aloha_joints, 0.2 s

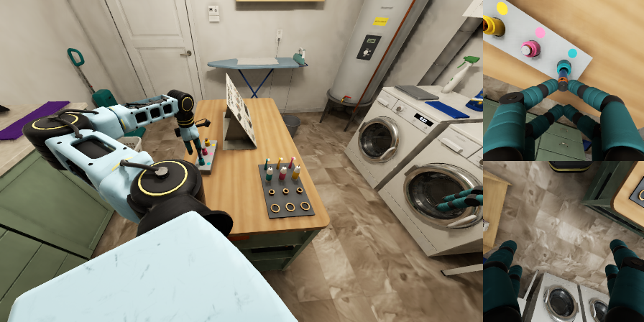R joints 108 12 -96 57 -74 97 135, 565 -71 287, 0 0 -100, 0 100 0, 112, tips 19 -66 131, 19 66 131, -19 66 131, -19 -66 131. L joints 86 127 -94 102 91 -82 62, 189 628 126, 0 0 -100, -6 -100 0, 9, tips 18 12 131, 19 -13 131, -19 -6 129, -19 6 129. Torso joints 753. Base. Head 59 45. Camera 94 72 595, 36 60 -71, 86 -52 0
[1.494, 2.223, -1.643, 1.784, 1.586, -1.428, 1.074, 0.08, 0.018, 0.012, 0.131, 0.019, -0.013, 0.131, -0.019, -0.006, 0.129, -0.019, 0.006, 0.129, 1.879, 0.210, -1.680, 0.993, -1.293, 1.699, 2.357, 1.00, 0.019, -0.066, 0.131, 0.019, 0.066, 0.131, -0.019, 0.066, 0.131, -0.019, -0.066, 0.131, 0.753, 0.000, 0.000, 0.000, 1.027, 0.793]

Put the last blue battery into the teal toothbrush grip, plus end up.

[1.494, 2.235, -1.664, 1.809, 1.566, -1.391, 1.088, 0.00, 0.018, 0.003, 0.128, 0.020, 0.001, 0.125, -0.019, 0.001, 0.125, -0.019, 0.000, 0.126, 1.880, 0.210, -1.680, 0.994, -1.293, 1.699, 2.357, 1.00, 0.019, -0.066, 0.131, 0.019, 0.066, 0.131, -0.019, 0.066, 0.131, -0.019, -0.066, 0.131, 0.753, 0.000, 0.000, 0.000, 1.026, 0.793]
